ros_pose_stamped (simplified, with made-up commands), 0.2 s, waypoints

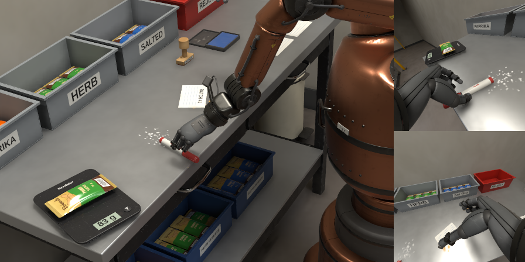R 418 -271 293, 70 24 -67, 13 -97 -20, 81, tips 13 -10 103, 18 89 104, 3 90 105, -11 90 102. L 599 -3 36, 28 -48 -83, -87 -50 0, 17, tips 13 -19 104, 13 -60 105, 5 -37 62, -8 -34 55. Camera 813 1327 974, -16 -82 -56, -97 23 -6
right_pose: {position: {x: 0.4184, y: -0.2710, z: 0.2928}, orientation: {x: -0.915, y: -0.023, z: -0.385, w: 0.120}}
right_gripper: {position: 0.0806}
right_thumb: {thumb_x: 0.0125, thumb_y: -0.0103, thumb_z: 0.1033}
right_index: {index_x: 0.0178, index_y: 0.0890, index_z: 0.1043}
right_middle: {middle_x: 0.0033, middle_y: 0.0896, middle_z: 0.1053}
right_ring: {ring_x: -0.0106, ring_y: 0.0899, ring_z: 0.1022}
left_pose: {position: {x: 0.5993, y: -0.0033, z: 0.0362}, orientation: {x: 0.830, y: -0.478, z: 0.250, w: 0.143}}
left_gripper: {position: 0.0167}
left_thumb: {thumb_x: 0.0128, thumb_y: -0.0191, thumb_z: 0.1039}
left_index: {index_x: 0.0129, index_y: -0.0601, index_z: 0.1045}
left_middle: {middle_x: 0.0054, middle_y: -0.0366, middle_z: 0.0616}
left_ring: {ring_x: -0.0085, ring_y: -0.0337, ring_z: 0.0551}

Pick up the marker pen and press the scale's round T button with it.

right_pose: {position: {x: 0.4179, y: -0.2710, z: 0.2932}, orientation: {x: -0.915, y: -0.022, z: -0.385, w: 0.120}}
left_pose: {position: {x: 0.5981, y: -0.0035, z: 0.0266}, orientation: {x: 0.832, y: -0.473, z: 0.252, w: 0.142}}
left_gripper: {position: 0.0172}
left_thumb: {thumb_x: 0.0128, thumb_y: -0.0184, thumb_z: 0.1050}
left_index: {index_x: 0.0129, index_y: -0.0608, index_z: 0.1056}
left_middle: {middle_x: 0.0053, middle_y: -0.0366, middle_z: 0.0621}
left_ring: {ring_x: -0.0077, ring_y: -0.0341, ring_z: 0.0558}
